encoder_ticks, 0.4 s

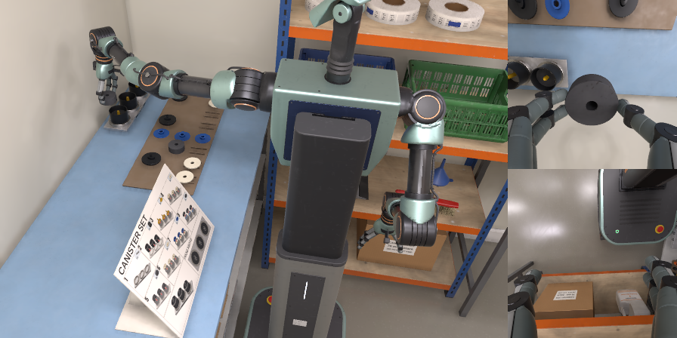R joints -42 5 105 5 -63 -89, 148 -259 710, 1 0 -100, 0 100 0, 126, tips 0 -75 146, 12 74 147, -12 74 147. L joints 41 69 35 41 -93 -51, 352 824 1092, 1 12 -99, -100 0 -1, 59, tips 0 38 145, 12 -38 146, -12 -37 146. Torso joints 819. Base. Camera -1055 59 2070, 75 10 -66, 17 -99 3
1572,2109,3246,2102,1331,1041,126,0,-75,146,12,74,147,-12,74,147,2512,2828,2451,2515,988,1472,59,0,38,145,12,-38,146,-12,-37,146,819,0,0,2048

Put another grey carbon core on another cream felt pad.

1565,2103,3252,2095,1333,1041,126,0,-75,146,12,74,147,-12,74,147,2509,2833,2443,2522,993,1465,44,0,34,145,12,-35,146,-12,-34,146,819,81,-45,2049
